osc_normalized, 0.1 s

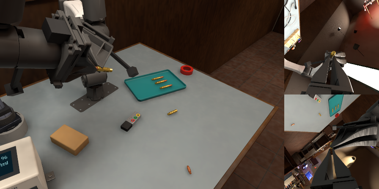R 289 114 303, 16 92 -36, -85 32 43, 7. L 285 142 294, 59 -80 14, 34 40 85, 9. Camera 584 -111 527, -46 64 -62, 79 62 5

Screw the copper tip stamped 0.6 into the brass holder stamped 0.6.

[-0.004, 0.002, 0.010, 0.035, 0.300, -0.166, 0.93, 0.000, 0.000, 0.007, -0.005, -0.010, -0.001, 0.89]
